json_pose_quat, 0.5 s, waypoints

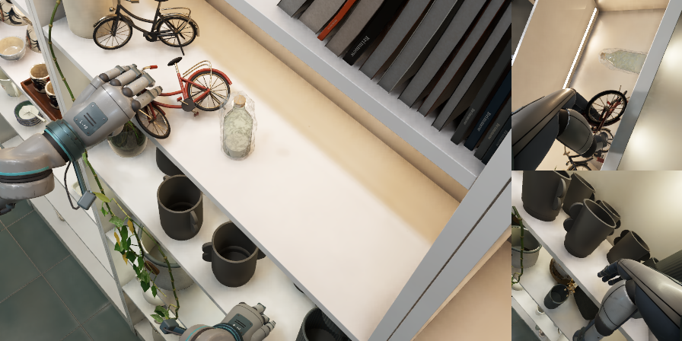R 409 -123 40, 0 0 -100, 100 0 0, 93, tips 15 -10 122, 21 103 119, 4 105 123, -13 105 119, -28 101 98. L 521 155 414, 90 14 -42, -43 45 -78, 20, tips 15 -30 122, 21 -66 123, 4 -65 123, -12 -64 120, -28 -68 108. Camera 95 -308 1098, 50 29 -82, 58 -81 7
{"right": {"position": [0.409, -0.123, 0.040], "rotation": [0.000, 0.707, 0.707, 0.000], "gripper": 0.093, "thumb": [0.015, -0.010, 0.122], "index": [0.021, 0.103, 0.119], "middle": [0.004, 0.105, 0.123], "ring": [-0.013, 0.105, 0.119], "little": [-0.028, 0.101, 0.098]}, "left": {"position": [0.521, 0.155, 0.414], "rotation": [0.489, -0.471, 0.697, -0.231], "gripper": 0.020, "thumb": [0.015, -0.030, 0.122], "index": [0.021, -0.066, 0.123], "middle": [0.004, -0.065, 0.123], "ring": [-0.012, -0.064, 0.120], "little": [-0.028, -0.068, 0.108]}}

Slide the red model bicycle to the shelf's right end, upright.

{"left": {"position": [0.524, 0.155, 0.412], "gripper": 0.009, "thumb": [0.015, -0.035, 0.122], "index": [0.021, -0.064, 0.123], "middle": [0.004, -0.055, 0.123], "ring": [-0.012, -0.053, 0.119], "little": [-0.028, -0.058, 0.108]}}
